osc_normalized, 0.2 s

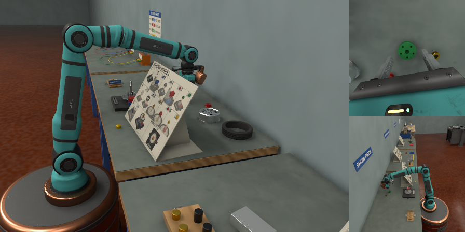R 650 274 46, 0 0 -100, -38 92 0, 76. Base. Camera 583 -1157 535, 0 92 -40, 100 1 4

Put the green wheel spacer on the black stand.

[-0.010, 0.005, -0.088, 0.000, 0.000, 0.000, -0.38, 0.000, 0.000, 0.000]
